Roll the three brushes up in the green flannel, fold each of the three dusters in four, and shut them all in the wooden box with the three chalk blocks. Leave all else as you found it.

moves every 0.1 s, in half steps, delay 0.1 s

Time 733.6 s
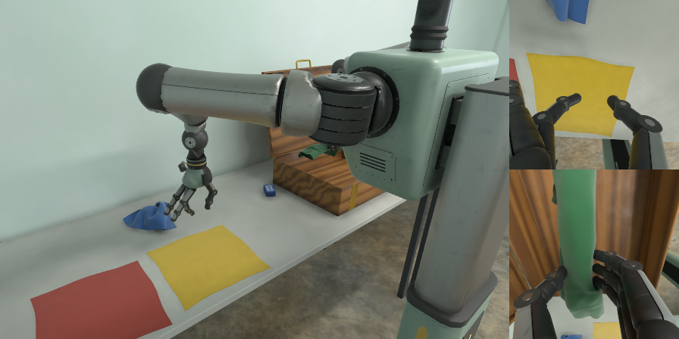C525 R584625583500600500563500422036t500450645i523507648m500504648r477502646e645525552 L457642485500600500577500564039t500529645i523398629m500473647r477398629e455536420

R512540510r500497499
R510544506500500500500
R508546504
R508544504
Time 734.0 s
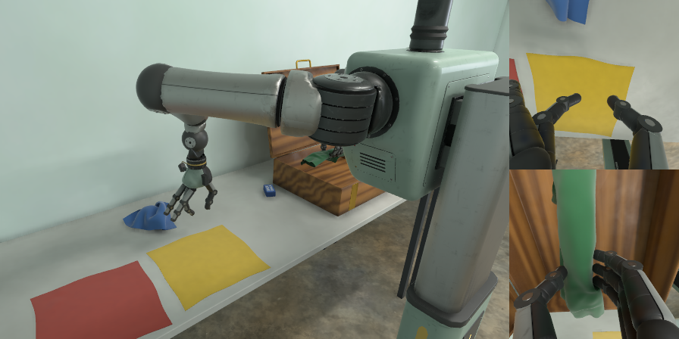C525 R586635585500600500563500423036t500450645i523507647m500504648r477502647e644529553 L457642485500600500577500564039t500529645i523398629m500473647r477398629e455536420

R508544504e492532504
R506540504
R506522500
hold
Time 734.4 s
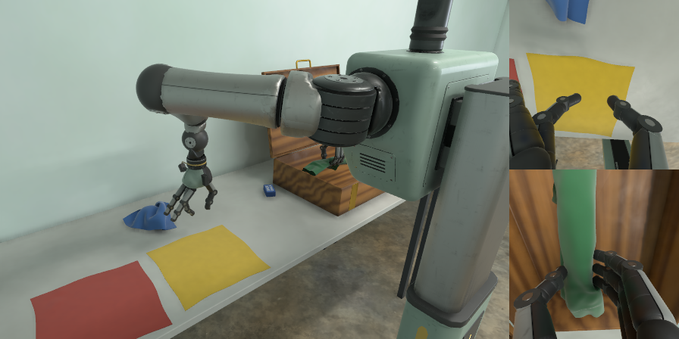C525 R587643587500600500563500423036t500450645i523507647m500504648r477502647e643534553 L457642485500600500577500564039t500529645i523398629m500473647r477398629e454536420

hold
hold
hold
R500498498
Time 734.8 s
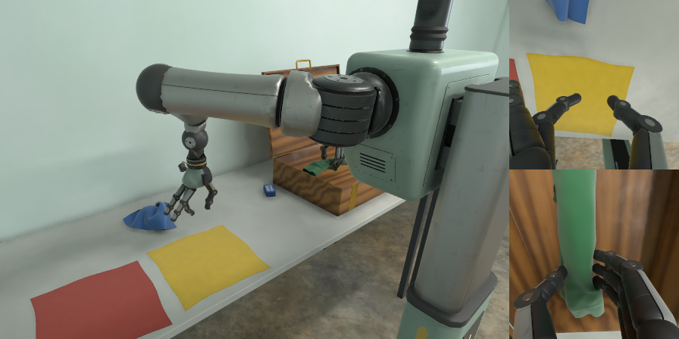C525 R587643586500600500563500423036t500450645i523507647m500504648r477502647e643534553 L457642485500600500577500564039t500529645i523398629m500473647r477398629e454536420

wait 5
R498498496
hold
hold
hold
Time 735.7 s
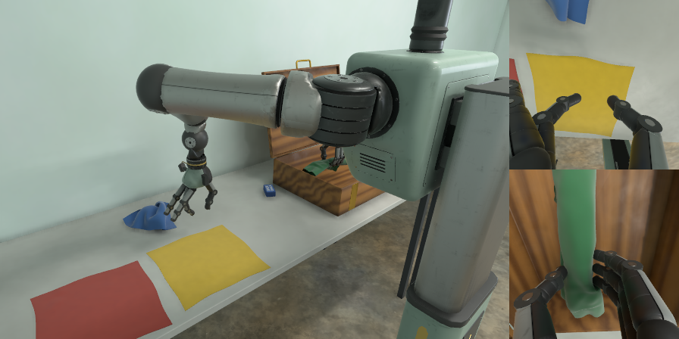C525 R587643586500600500563500423036t500450645i523507647m500504648r477502647e643534553 L457642485500600500577500564039t500529645i523398629m500473647r477398629e455536420

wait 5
R500510500
R500524500
R500530500
R498530502
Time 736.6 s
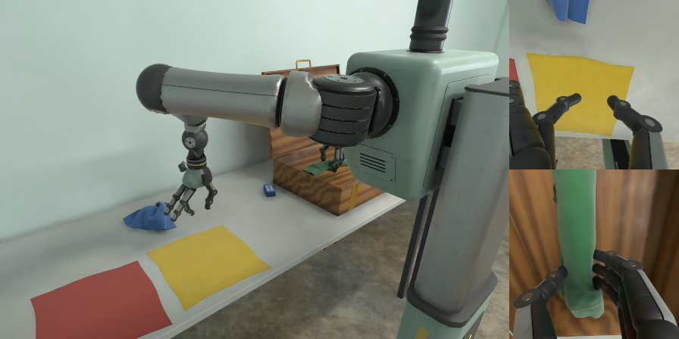C525 R587646587500600500563500423036t500450645i523507647m500504648r477502647e642536553 L457642485500600500577500564039t500529645i523398629m500473647r477398629e455536420

R496526504
R496522506
R492518508
R490516510
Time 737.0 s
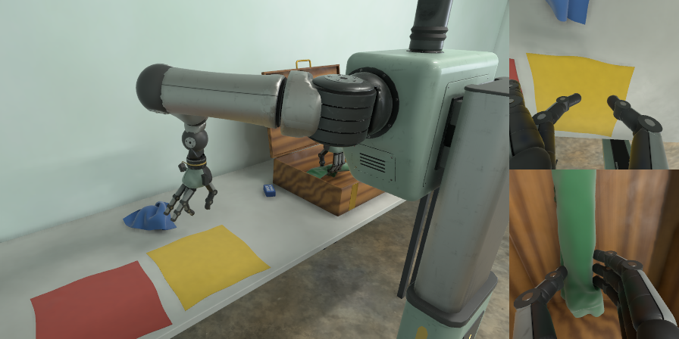C525 R586652588500600500564500423036t500450645i523507647m500504648r477502647e639539554 L457642485500600500577500564039t500529645i523398629m500473647r477398629e455536420

R488514512
R488512514
R488512516
R488512514
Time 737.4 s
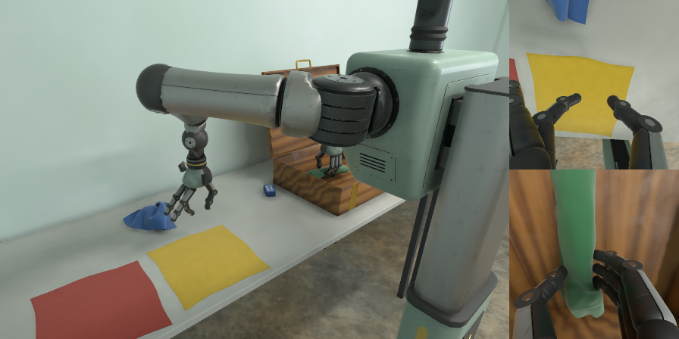C525 R584656591500600500563500423036t500450645i523507647m500504648r477502647e634542554 L457642485500600500577500564039t500529645i523398629m500473647r477398629e454536420

R488512514
R488510514
R488508514
R488508512
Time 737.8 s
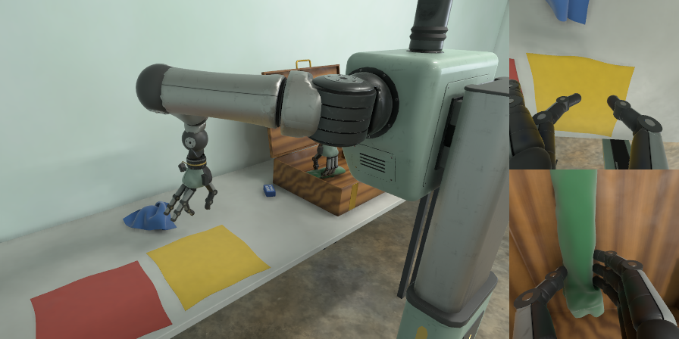C525 R581659595500600500563500423036t500450645i523507647m500504648r477502647e627545554 L457642485500600500577500564039t500529645i523398629m500473647r477398629e454536420

R490510512
R488508512
R488506514
R488508512500498500500
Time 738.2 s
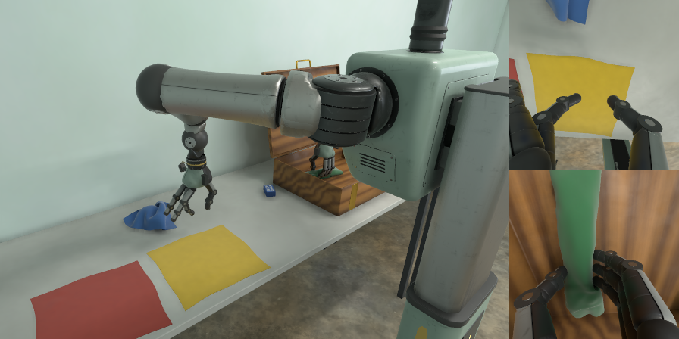C525 R578661598500600500563500423036t500450645i523507647m500504648r477502647e623547554 L457642485500600500577500564039t500529645i523398629m500473647r477398629e454536420

R490508512
R490506512
R490506512
R490508512
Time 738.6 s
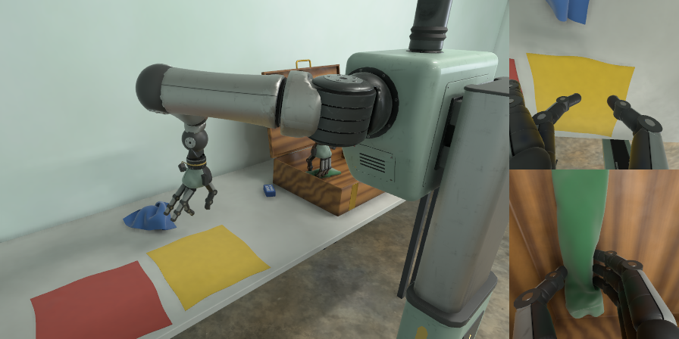C525 R575664602500600500564500423036t500450645i523507647m500504648r477502647e616550553 L457642485500600500577500564039t500529645i523398629m500473647r477398629e454536420

hold
hold
hold
hold
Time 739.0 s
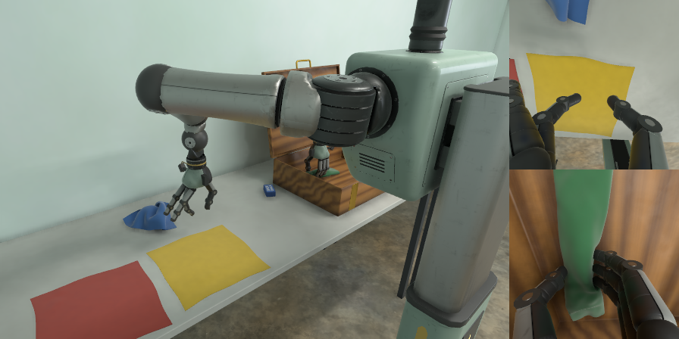C525 R574665604500600500564500423036t500450645i523507647m500504648r477502647e614552552 L457642485500600500577500564039t500529645i523398629m500473647r477398629e454536420

R500498498
R498500500
R498502500
R498502500
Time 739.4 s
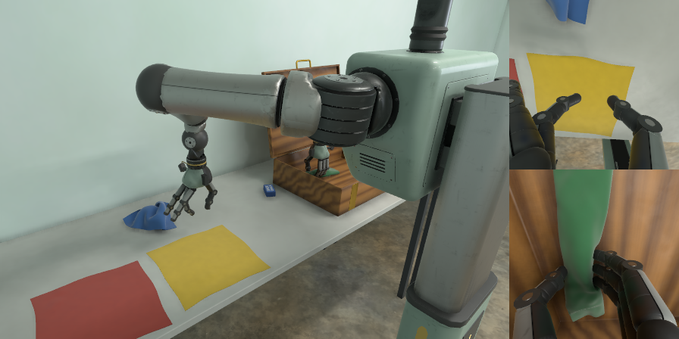C525 R574665604500600500564500423036t500450645i523507647m500504648r477502647e613552552 L457642485500600500577500564039t500529645i523398629m500473647r477398629e454536420

R500502500
R500502500
R502498496
hold
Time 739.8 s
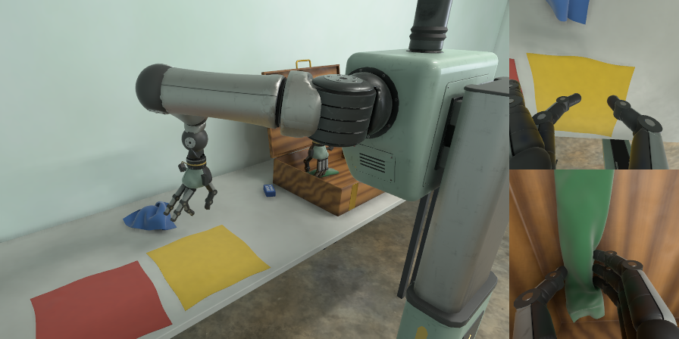C525 R574666604500600500564500423036t500450645i523507647m500504648r477502647e612553552 L457642485500600500577500564039t500529645i523398629m500473647r477398629e454536420

hold
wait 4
Rt500508500i500501499m500500499r500503500
Rt500501501i500520503m500522503r500519503
Rt500494500i500542500m500538501r500542502
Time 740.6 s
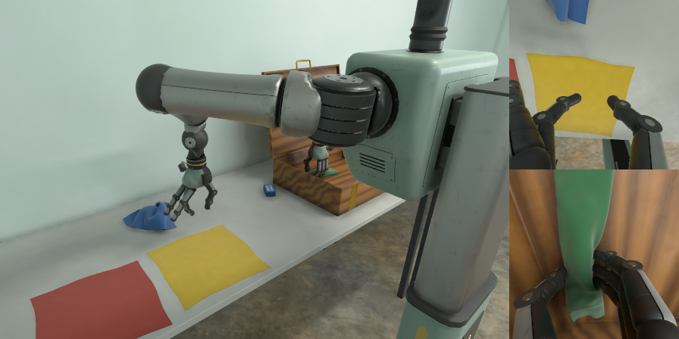C525 R574666604500600500564500423037t500451645i523508647m500506648r477504647e612553552 L457642485500600500577500564039t500529645i523398629m500473647r477398629e454536420

Rt500491500i500538500m500542500r500547500
Rr500535498
Ri500517497m500520497r500520497
hold
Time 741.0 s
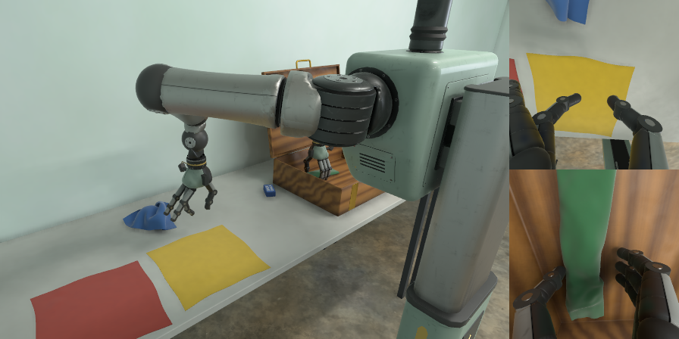C525 R574666604500600500564500423085t500444645i523547648m500547649r477549648e612553552 L457642485500600500577500564039t500529645i523398629m500473647r477398629e454536420

hold
Rm500503499
hold
hold
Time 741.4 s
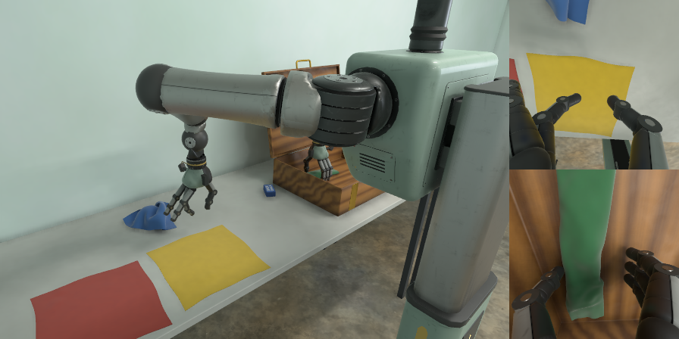C525 R574666604500600500564500423094t500444645i523555646m500555647r477555647e612553552 L457642485500600500577500564039t500529645i523398629m500473647r477398629e454536420

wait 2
R502482496
R502464496
R504454498
R502454496
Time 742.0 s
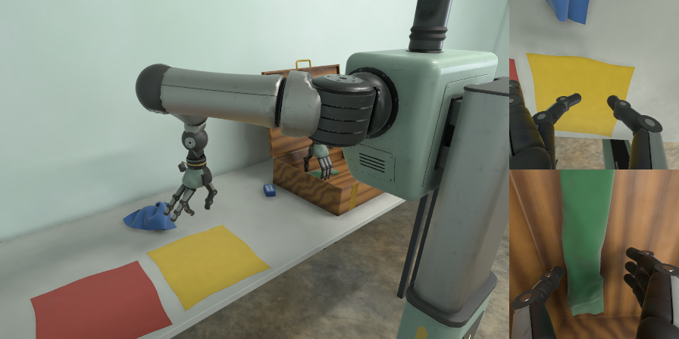C525 R574661604500600500564500423095t500443645i523555646m500555647r477555647e615549553 L457642485500600500577500564039t500529645i523398629m500473647r477398629e454536420

R502454494
R500454492
R498450490
R498444486
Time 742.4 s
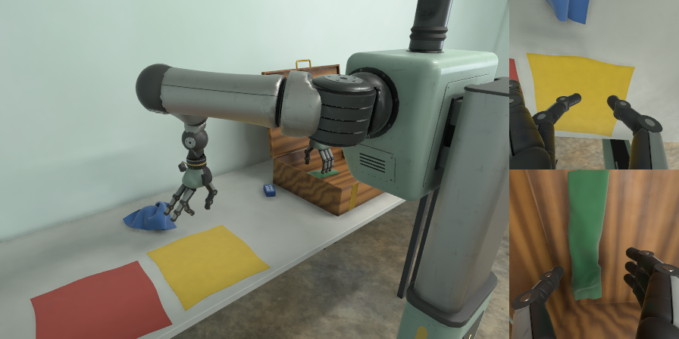C525 R574653604500600500564500423095t500443645i523555646m500555647r477555647e618544554 L457642485500600500577500564039t500529645i523398629m500473647r477398629e454536420

R496438480
R494434478
R492432476
R492432474
